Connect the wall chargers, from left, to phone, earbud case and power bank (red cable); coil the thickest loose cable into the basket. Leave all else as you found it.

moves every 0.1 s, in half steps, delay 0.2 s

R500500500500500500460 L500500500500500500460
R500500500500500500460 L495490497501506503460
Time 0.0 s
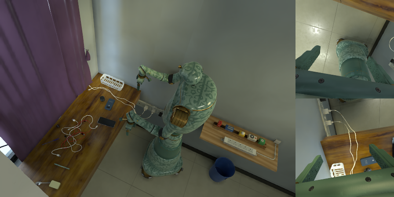C552 R526891588500600499466499406110e595858587 L508918484500600499534501594110e573869454

R500498500500500500460 L486474493502514505460
R501498498500500500460 L469450486506528510460
R501498498500500500460 L453426482510544516460
L443408480513554518474
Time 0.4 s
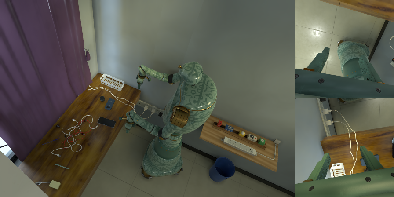C552 R526891588500600499466499406040e595857587 L505912483495600502544500590041e572869452

R500500500 L437400479517560520500
L437396479518562518500e437486470
L439396480521562515500e424478468
L441398479523560512500e412464439
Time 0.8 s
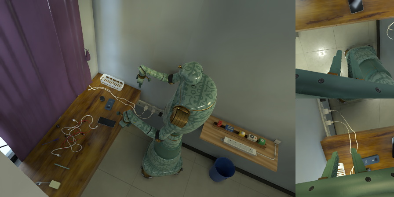C552 R526891588500600499466499406030e595858587 L492891479485597518578500562015e561867446

L445402481522556509500e404448408
L457418483520546506500e419444409
L471442487514532503500e444454433
L486466493508518502500e470470462
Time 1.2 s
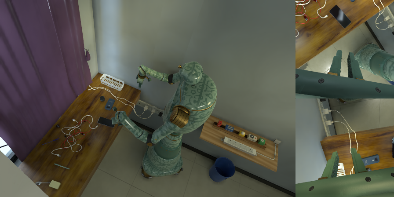C552 R526891587500600499466499406030e595857587 L479869474491592539597500522015e543858430

L496488498504506500500e489488486
hold
hold
L500500500
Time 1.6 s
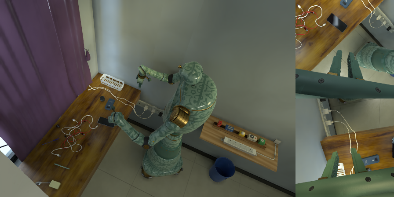C552 R526891588500600499466499406030e595857587 L478867474493591542599500517015e539854425

hold
B503501500
B506502499
B508503499
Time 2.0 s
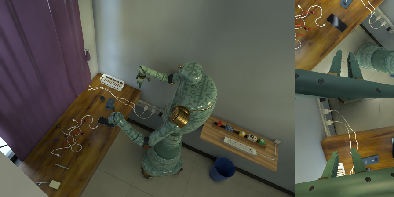C552 R526891588500600499466499406030e594857587 L478866474492591542598500517015e538854425

B510504499
B513505498
B516506498
B518507498
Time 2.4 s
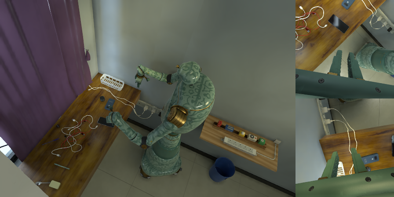C552 R521891588500600499465499406030e590857587 L473867474493591542599500517015e533854425

B520508497
B523509497
B524509497
B526510497
